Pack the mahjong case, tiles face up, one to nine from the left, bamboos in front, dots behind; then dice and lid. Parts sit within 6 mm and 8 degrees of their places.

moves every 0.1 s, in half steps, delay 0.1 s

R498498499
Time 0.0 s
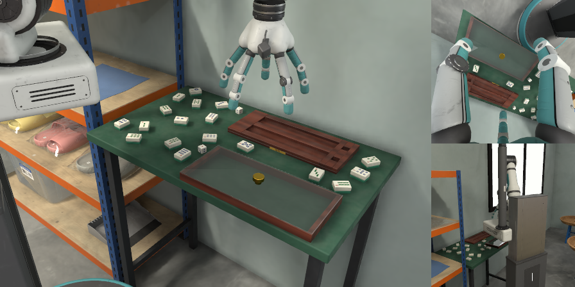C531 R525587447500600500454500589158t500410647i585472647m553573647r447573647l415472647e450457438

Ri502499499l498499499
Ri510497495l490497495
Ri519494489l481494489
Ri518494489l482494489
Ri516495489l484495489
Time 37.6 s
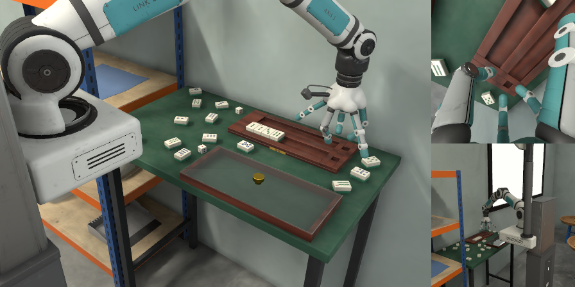C531 R585637485499600501582500557051t500466646i613463629m520527647r480527646l388463629e505525445

R575516463501498498500
R550522476
R525522487
R507512494
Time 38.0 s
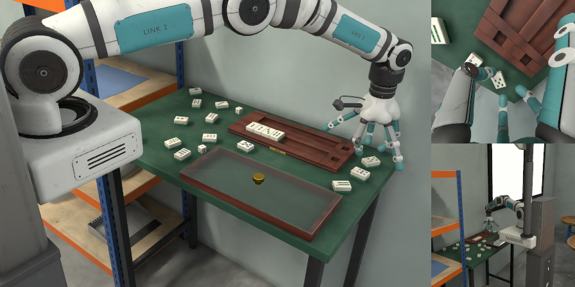C531 R601641478499600501581500558051t500466646i613463629m520527647r480527646l388463629e512543441

hold
R497498501
hold
hold
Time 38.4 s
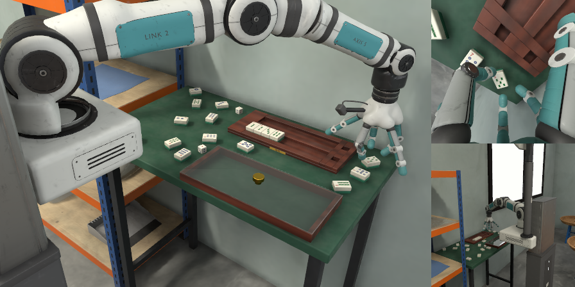C531 R602643477500600501581500558051t500466646i613463629m520527647r480527646l388463629e512546441

hold
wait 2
R496496500
hold
hold
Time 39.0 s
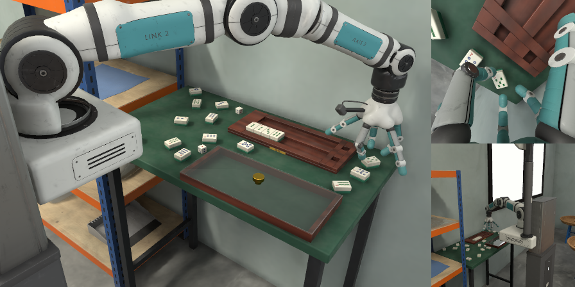C531 R602643477500600501581500558051t500466646i613463629m520527647r480527646l388463629e512546441

hold
R498510499
R500522500500498500500
R498526499
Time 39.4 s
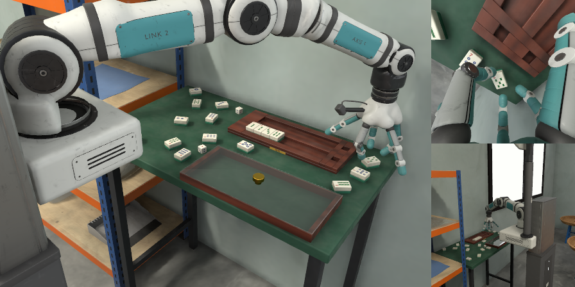C531 R602643477500600501581500558051t500466646i613463629m520527647r480527646l388463629e512546441

R498518499t500501500m498498500r501499500
R496510498t500505500m496496500r503496500
Rm496496500
Rt500505500m497496500r503496500
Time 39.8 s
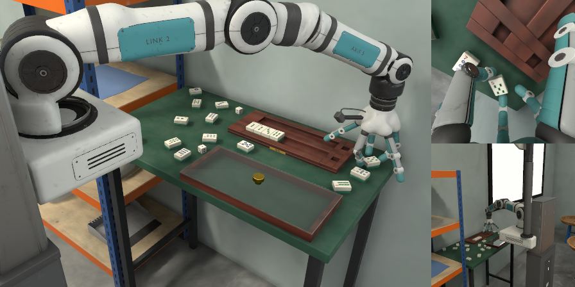C531 R602648478500600500581500559048t500468646i613463629m519525647r481526646l388463629e513550441

Rt500502499i499500501m499498499r501499499l500500501
Ri497501503m499498499r501499499l502501502
R498494499t500502499i496501504m499498499l503501503
R497480501500506500500r501498500l504502504
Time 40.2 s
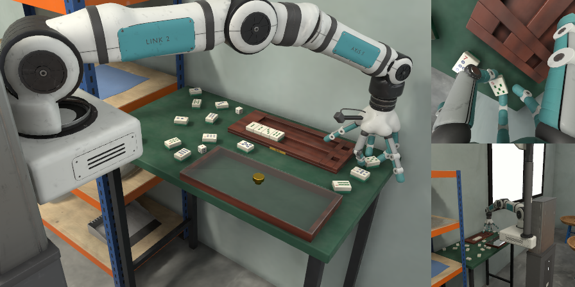C531 R602648477500600500581500559040t500472646i612463630m516522646r483524646l388463629e513550441

R493462501500516500500i499501501l503501503
R476452500501540498500t500501500l503501502
R458450501503564499500
R437458505504582500500
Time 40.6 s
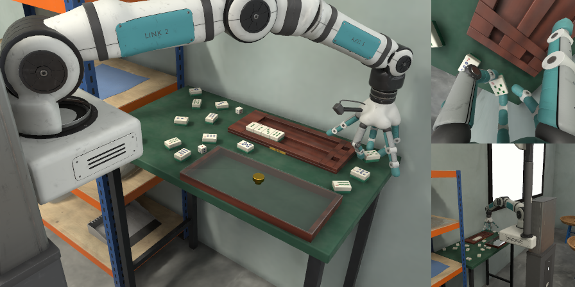C531 R600642478500600501589500546039t500472646i608465633m515521646r483524647l392465633e512542441

R422472507504592500500
R416482513504594500500
R414488517506594501500
R416494522505596502500i502499498
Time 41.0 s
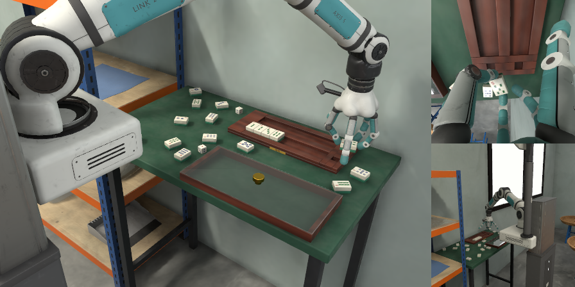C531 R585636480503600503599498484039t500472646i608466634m515521646r483523647l393465634e504520441

R418496527507596503500
R425498532507594503500
R429498537507594503500
R434500541509596504500
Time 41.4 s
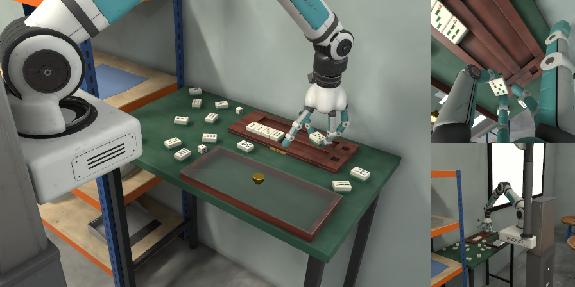C531 R568635486505600506565501424039t500472646i607465634m515521646r483523647l393465634e496508444

R439502543509596504500
R449506541508592506500
R458512536510586507500
R472514523509566504500
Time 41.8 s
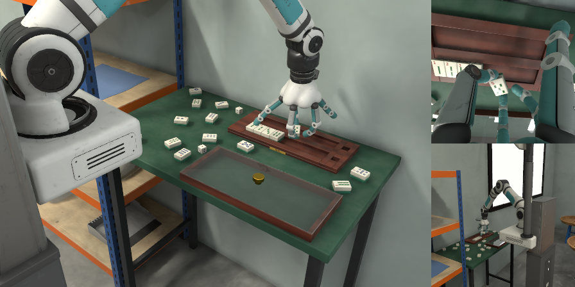C531 R555636495507599508501508400039t500472646i607465634m515521646r483523647l393465634e490504448

R487514510505542502500
R497508503504520502500
R498502499502506501500
hold
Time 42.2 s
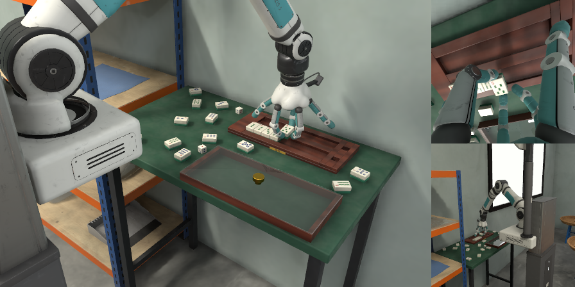C531 R552639498507599510466512407039t500472646i607465634m515521646r483523647l393465634e489505450

R499498497
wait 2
R501498498
hold
R501500498r500498499
hold
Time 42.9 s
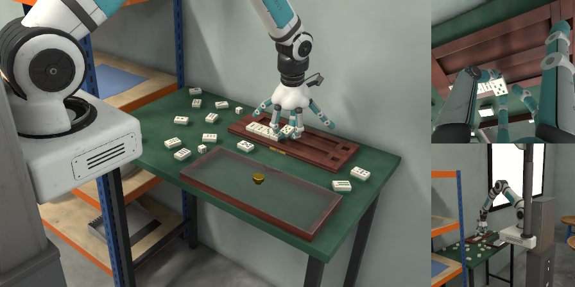C531 R552639498507599510466512407039t500472646i607465634m515521646r483523647l393465634e489505450

R499498497
hold
R499502497
R500510500498502499500
